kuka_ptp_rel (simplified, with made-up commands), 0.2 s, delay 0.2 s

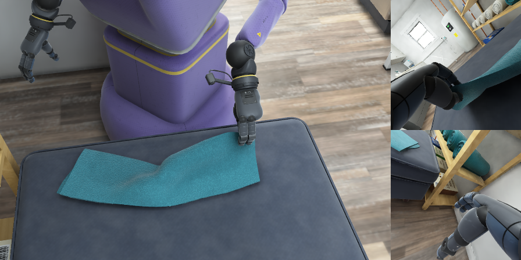R joints 6 16 -35 132 -19 -81 37, 422 -131 517, 0 0 -100, 100 0 0, 83, tips 17 -11 104, 26 92 107, 7 92 107. L joints -35 16 25 134 -20 -43 64, 329 492 542, 25 24 -94, -67 -66 -34, 2, tips 17 -33 104, 26 -50 107, 7 -50 107. Torso joints 76. Camera 923 760 1341, -53 -36 -77, -57 82 0

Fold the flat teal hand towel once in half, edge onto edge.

R: PTP_REL {A1 0.02, A2 -0.01, A3 0.00, A4 0.06, A5 0.00, A6 -0.06, A7 -0.02}
L: PTP_REL {A1 -2.08, A2 -1.87, A3 -2.21, A4 -3.58, A5 -9.03, A6 4.45, A7 8.01}
L: GRIP(0.0)
L: SET_index({index_x 0.0, index_y 1.2, index_z -0.8})
